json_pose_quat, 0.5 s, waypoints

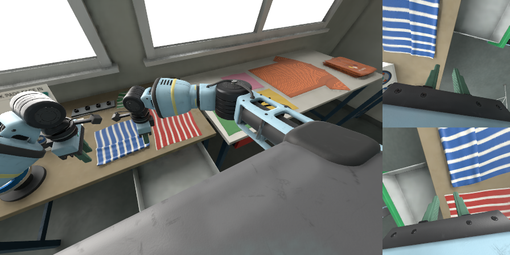R 535 14 910, 0 13 -99, 100 0 0, 35. L 494 212 976, 1 8 -100, -100 1 -1, 32. Base. Head -25 50. Camera 140 -33 1386, 58 -27 -77, -42 -91 0
{"right": {"position": [0.535, 0.014, 0.910], "rotation": [0.045, -0.707, -0.704, -0.048], "gripper": 0.035}, "left": {"position": [0.494, 0.212, 0.976], "rotation": [0.034, -0.704, 0.709, 0.026], "gripper": 0.032}, "base": [0.000, 0.000, 0.000], "head": [-0.435, 0.874]}

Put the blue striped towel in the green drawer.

{"right": {"position": [0.559, 0.033, 0.848], "rotation": [0.036, -0.707, -0.705, -0.039]}, "left": {"position": [0.555, 0.244, 0.849], "rotation": [0.032, -0.704, 0.709, 0.029]}, "head": [-0.433, 0.875]}
